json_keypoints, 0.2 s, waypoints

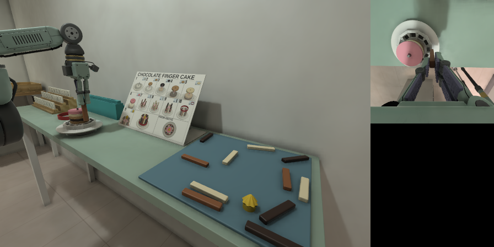R 597 174 155, 0 0 -100, -24 -97 0, 11. Base. Camera 82 -474 295, 89 33 -32, 35 -94 2
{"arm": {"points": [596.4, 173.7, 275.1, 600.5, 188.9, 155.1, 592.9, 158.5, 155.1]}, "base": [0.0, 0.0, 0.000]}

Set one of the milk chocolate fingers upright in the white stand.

{"arm": {"points": [597.4, 176.0, 275.1, 601.3, 190.3, 155.2, 594.3, 162.3, 155.1]}}
